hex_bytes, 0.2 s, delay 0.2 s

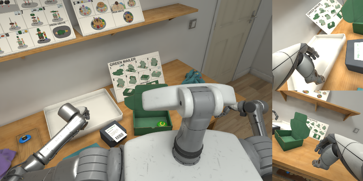R 442 805 793, -46 88 11, -46 -34 82, 30, tips 15 27 134, 25 74 135, 6 73 135, -11 74 132. L -315 841 765, 0 100 6, -2 6 -100, 70, tips 12 -8 134, 25 -94 136, 7 -94 135, -12 -94 131. Base. Camera 1780, -1 62 78, 100 2 0

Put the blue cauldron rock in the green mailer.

804803801800800800B6280080080080080080080080080080080080051683F8167EE7D1673523800800800800800800800800800800800800800800800
